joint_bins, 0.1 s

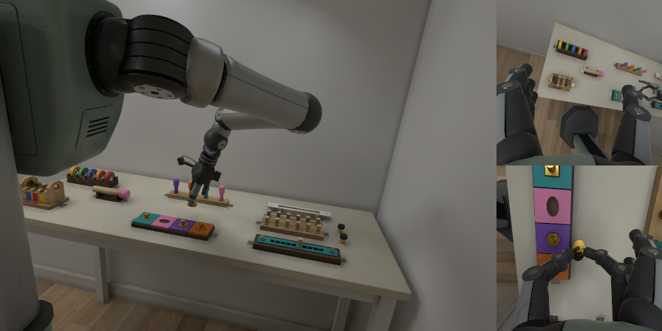R joints 67 54 -86 107 -64 -7 136, 477 -190 91, 5 31 -95, 100 2 6, 11, tips 0 -16 144, 23 77 145, 0 13 146, -23 78 145. L joints 45 122 -27 139 -46 15 -127, 432 383 439, 62 -18 -77, 2 -97 25, 126, tips 0 76 145, 23 -74 147, 0 -74 147, -23 -74 147. Torso joints 813. Base. Camera -411 -427 520, 95 6 -30, 9 -99 9

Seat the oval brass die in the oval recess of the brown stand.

125 124 126 131 129 124 128 0 128 128 128 128 128 128 128 128 128 128 128 128 128 128 128 128 128 128 128 255 128 128 128 128 128 128 128 128 128 128 128 128 128 128 128 128
